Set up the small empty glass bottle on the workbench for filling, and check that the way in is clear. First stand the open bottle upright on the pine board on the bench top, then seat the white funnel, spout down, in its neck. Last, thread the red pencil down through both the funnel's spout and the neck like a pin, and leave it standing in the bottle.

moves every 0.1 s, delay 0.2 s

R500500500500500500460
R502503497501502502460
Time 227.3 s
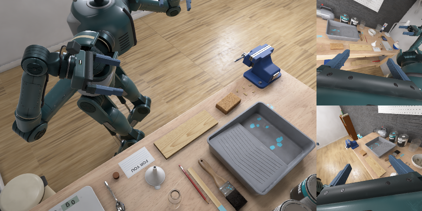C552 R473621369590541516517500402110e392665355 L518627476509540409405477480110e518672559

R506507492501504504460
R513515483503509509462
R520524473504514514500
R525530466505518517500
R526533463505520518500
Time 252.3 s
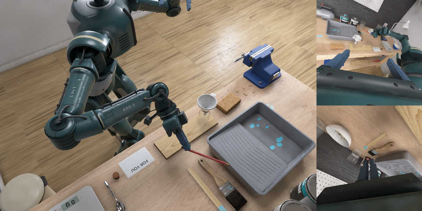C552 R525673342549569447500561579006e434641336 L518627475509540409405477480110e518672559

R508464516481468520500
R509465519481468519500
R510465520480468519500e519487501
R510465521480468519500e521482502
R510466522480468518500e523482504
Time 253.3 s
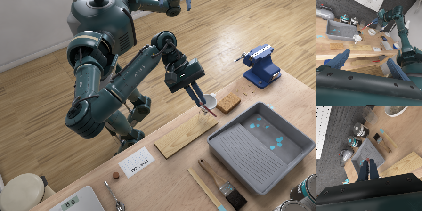C552 R535639365557572459418548470006e455627339 L518627475509540409405477480110e518672559

R520495546481470514500e534478518
R520497547481471513500
R519497544483473512500
R514498533488480509500
R509499520492487506500
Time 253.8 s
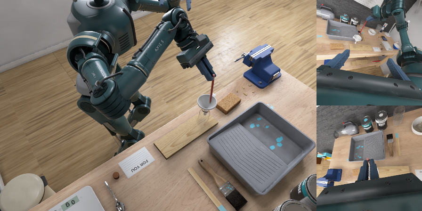C552 R545635388559573465441510420006e473617348 L518627476509540409405477480110e518672559

R504500509
R501500503499498501500
hold
hold
R499504500
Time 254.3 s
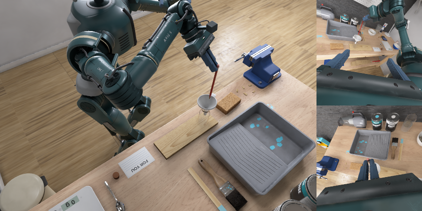C552 R548635394559574467451500413006e477615352 L518627476509540409405477480110e518672559

R499511500
R499521500
R499528501
R498529501
R499527501
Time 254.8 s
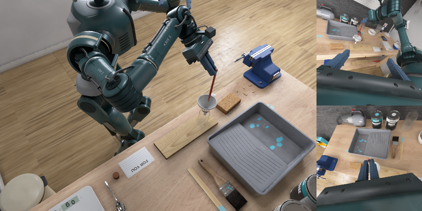C552 R547641394559574466450500413006e477617351 L518627476509540409405477480110e518672559

R500524500e498506496
R500521500
R500518500
R500519500
R500519500
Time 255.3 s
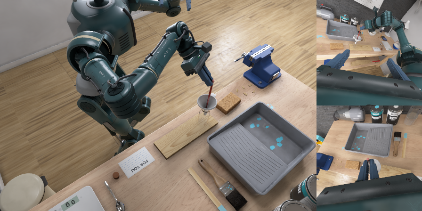C552 R547654394559574467450500413006e477621349 L518627475509540409405477480110e518672559

R500518500
R500517500
R499517500
R499518500
R499518500
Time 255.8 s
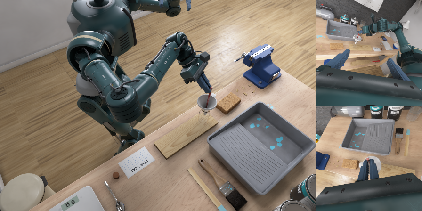C552 R547664394559574466450500413006e477626348 L518627476509540409405477480110e518672559

R500518500
R500516500
R500511500
R499506500500499500538
R500503500
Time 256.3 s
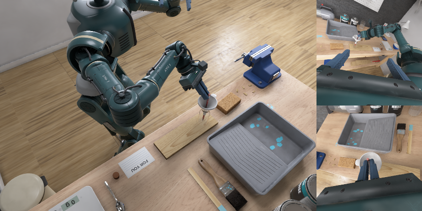C552 R547673394559574466450500413006e478630348 L518627475509540409405477480110e518672559

hold
hold
hold
hold
hold
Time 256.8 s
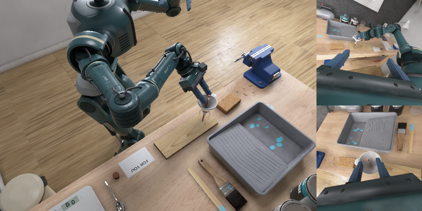C552 R547674394559574467451500413044e478630347 L518627476509540409405477480110e518672559

hold
R497496502500500499540
R494491504499500498540
R489482506498500497540
R485474509497500495540
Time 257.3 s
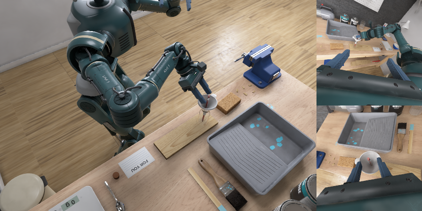C552 R546672395560573467451501413054e478630347 L518627475509540409405477480110e518672559

R482468511497500494537
R480467512497500494500e500481505
R481468511496500494500
R483471510496500495500
R487479507498500496500
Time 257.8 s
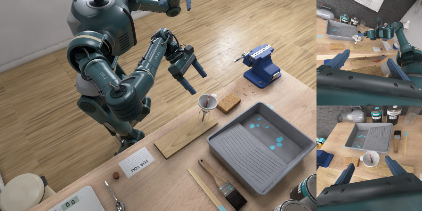C552 R536656400567564463451500413099e477622349 L518627475509540409405477480110e518672559

R492487504499500498500
R496494502499501499500
hold
R501500500500500500500
hold
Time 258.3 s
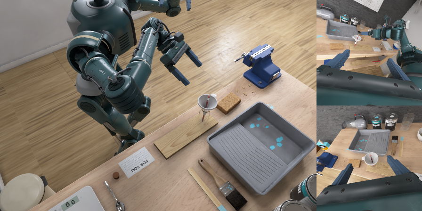C552 R532650402569560461451500413100e478618351 L518627476509540409405477480110e518672559

hold
hold
hold
hold
hold
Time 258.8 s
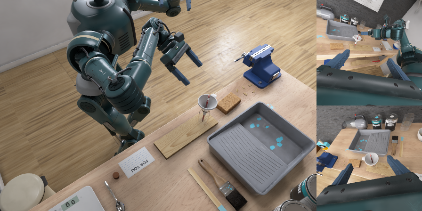C552 R532650402569560461451500413100e478618351 L518627476509540409405477480110e518672559

hold
hold
hold
hold
hold
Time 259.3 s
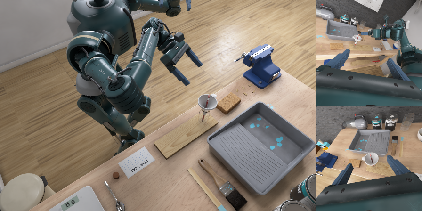C552 R532650402569560461451500413100e478618351 L518627476509540409405477480110e518672559

hold
hold
hold
hold
hold
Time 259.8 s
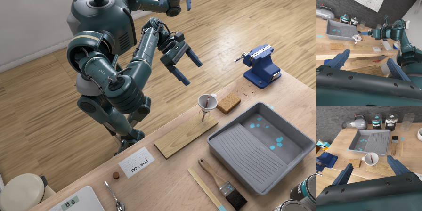C552 R532650402569560461451500413100e478618351 L518627476509540409405477480110e518672559

done
